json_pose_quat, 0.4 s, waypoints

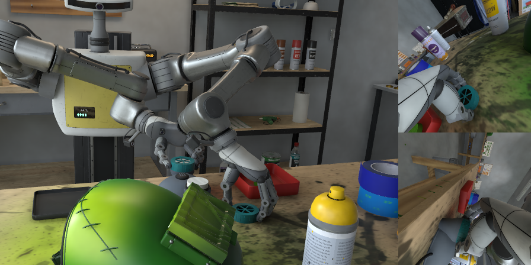R 553 245 64, 89 18 -42, -19 98 0, 53, tips 13 16 134, 25 85 135, 7 85 135, -11 79 131. L 714 371 16, 0 0 -100, -48 -88 0, 54, tips 13 -16 134, 25 -86 135, 7 -86 135, -11 -82 132. Camera 1531 143 433, -95 14 -28, 13 99 5
{"right": {"position": [0.553, 0.245, 0.064], "rotation": [0.534, -0.081, 0.840, 0.054], "gripper": 0.053, "thumb": [0.013, 0.016, 0.134], "index": [0.025, 0.085, 0.135], "middle": [0.007, 0.085, 0.135], "ring": [-0.011, 0.079, 0.131]}, "left": {"position": [0.714, 0.371, 0.016], "rotation": [0.001, -0.969, 0.246, -0.001], "gripper": 0.054, "thumb": [0.013, -0.016, 0.134], "index": [0.025, -0.086, 0.135], "middle": [0.007, -0.086, 0.135], "ring": [-0.011, -0.082, 0.132]}}

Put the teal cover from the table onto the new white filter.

{"right": {"rotation": [0.534, -0.082, 0.840, 0.053], "gripper": 0.039, "thumb": [0.013, 0.038, 0.130], "index": [0.024, 0.071, 0.133], "middle": [0.007, 0.076, 0.133]}, "left": {"position": [0.714, 0.371, 0.044], "gripper": 0.036, "thumb": [0.016, -0.055, 0.123], "index": [0.023, -0.062, 0.130], "middle": [0.007, -0.071, 0.132], "ring": [-0.011, -0.080, 0.131]}}
